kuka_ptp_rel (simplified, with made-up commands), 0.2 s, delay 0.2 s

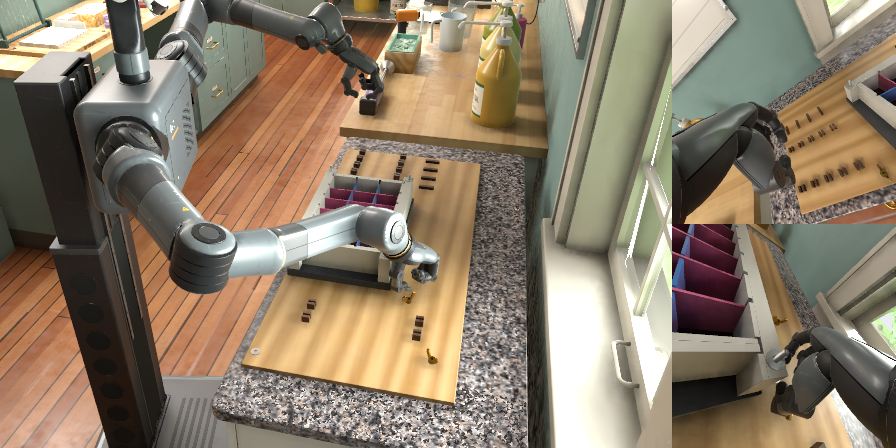R joints 55 68 -67 105 69 -41 17, 620 -180 24, 0 0 -100, 79 61 0, 15, tips 17 24 108, 26 68 110, 6 44 75, -13 40 66. L joints 116 115 -114 129 83 -52 34, 522 363 217, 0 0 -100, -100 10 0, 9, tips 17 -29 108, 25 -64 109, 6 -44 75, -13 -40 67. Torso joints 689. Base. Camera 474 -1245 874, -1 84 -55, 100 2 0

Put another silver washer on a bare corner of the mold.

R: PTP_REL {A1 -0.39, A2 -0.31, A3 -0.17, A4 -0.29, A5 -0.51, A6 0.37, A7 0.07}
R: GRIP(15.3)
L: GRIP(9.0)
